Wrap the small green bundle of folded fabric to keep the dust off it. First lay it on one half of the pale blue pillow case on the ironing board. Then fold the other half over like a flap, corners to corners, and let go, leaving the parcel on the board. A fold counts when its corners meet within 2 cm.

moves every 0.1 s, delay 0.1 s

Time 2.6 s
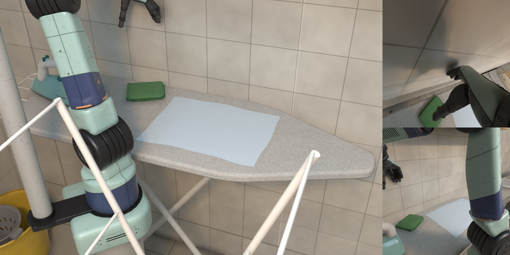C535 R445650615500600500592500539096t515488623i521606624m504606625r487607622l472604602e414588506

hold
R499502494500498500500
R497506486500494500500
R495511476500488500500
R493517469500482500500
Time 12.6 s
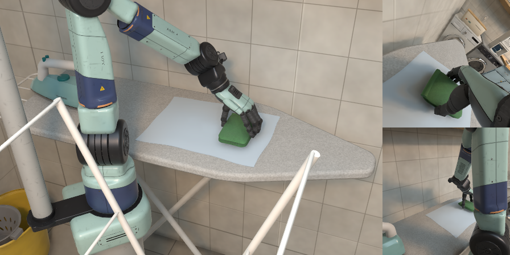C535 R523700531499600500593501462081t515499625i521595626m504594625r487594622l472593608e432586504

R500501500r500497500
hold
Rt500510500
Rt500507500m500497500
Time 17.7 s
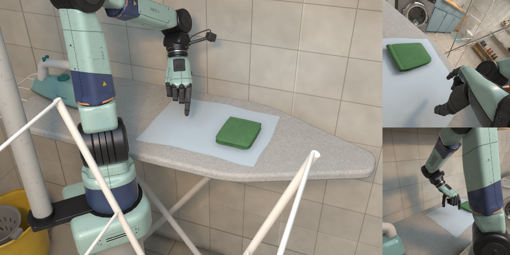C535 R483687546501600500503500400054t515500625i515594626m506544574r490540566l478539560e427588510

R472500512500524501500
R472501512500524500500
R472504512500523500500
R471507512500519501500
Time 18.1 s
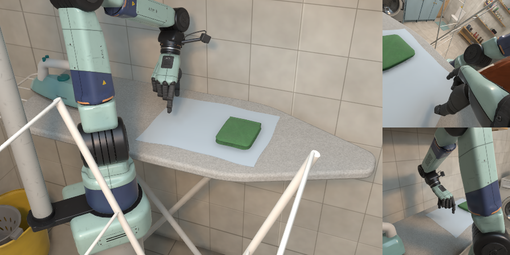C535 R473687550501600500475500403054t515500625i515594626m506544574r490540566l478539560e426588514

R471512511500512501500
R475513510500506501500
R484510506
hold
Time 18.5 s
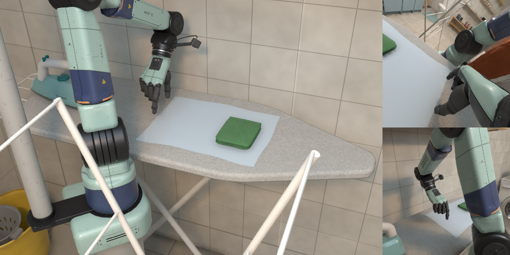C535 R464691554500600499462499408054t515500625i515594626m506544574r490540566l478539560e424589516

R498501501
hold
hold
R501509500500501500500
R501518500500503500500
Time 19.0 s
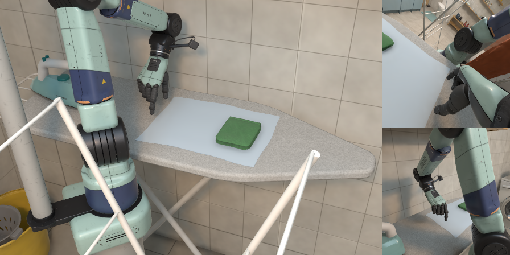C535 R463692554500600499462499408054t515500625i515594626m506544574r490540566l478539560e424589517

R501525500
R501524500500503500500
R501517500
hold
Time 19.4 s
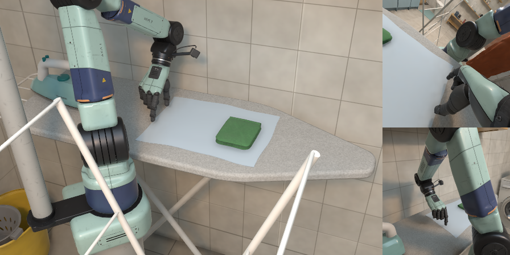C535 R463699554500600499459499409054t515500625i515594626m506544574r490540566l478539560e423591522

hold
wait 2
R500501500
R500503500
R500506500
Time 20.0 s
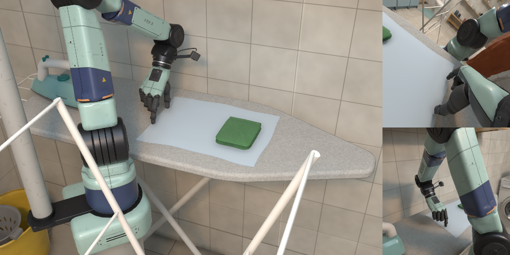C535 R463700554500600499458499409054t515500625i515594626m506544574r490540566l478539560e423592524

R500507500
R500508500
R500508499
R500500500t500502500i500498500l500500499
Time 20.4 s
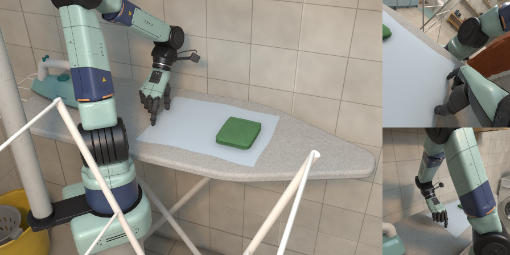C535 R463702554500600500458500409054t515500625i515594626m506544574r490540566l478539560e423592525

Rt500507501i500493501m500500498r500501498l501500498
Rt501511501i501489501m500500497r500500497l501500497
Rm500500497r500500497
Rt500508500m500500497r500500497l501500497
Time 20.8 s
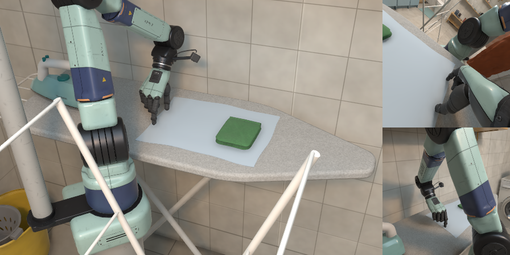C535 R463702554500600500458500409046t515505625i515587626m506544572r490540564l479539557e423592524

Rt500508500i500495500m500500497r500500497
Rt500505500i500498500m500500497r500500497l500500498
Rt500510499i500492499m500500497r500500497l500500498
R500502499t501516498i501487498m500500497l500500498
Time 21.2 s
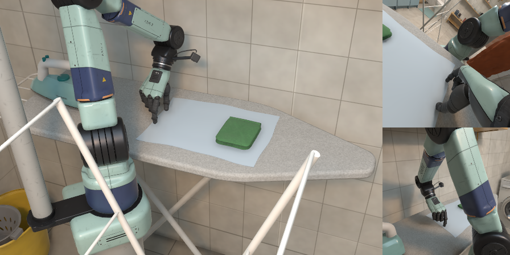C535 R463702554500600500458500409041t515508625i515583626m507544568r490540560l479539555e423592524

R500503499t501518498i501485498m500500497r500501498l500501498
Rt501520497i501485497m500500497
Rt501518497i501487497r500501498l500501499
R500503499m500501498r499501499l500501499
